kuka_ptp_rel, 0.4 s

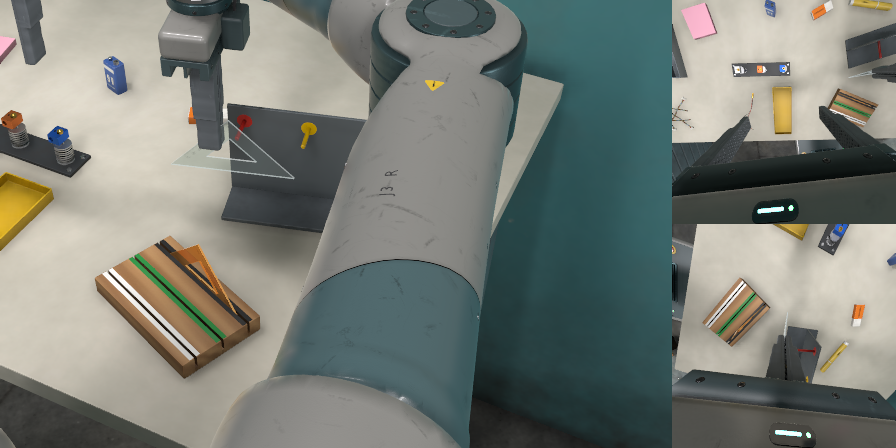R joints 90 1 -92 61 -90 88 -39, 702 65 139, 1 0 -100, 99 15 1, 1. L joints 95 45 -86 90 -86 98 -134, 657 302 238, 0 0 -100, 0 -100 0, 128. Torso joints 703. Camera -37 -295 789, 69 20 -69, 31 -95 3

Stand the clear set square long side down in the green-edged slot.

R: PTP_REL {A1 0.98, A2 2.14, A3 -0.63, A4 9.82, A5 0.86, A6 0.49, A7 19.51}
R: GRIP(0.1)
L: PTP_REL {A1 -0.71, A2 0.01, A3 0.54, A4 0.03, A5 -0.49, A6 0.04, A7 -0.02}
SET_torso({t1 3.6})
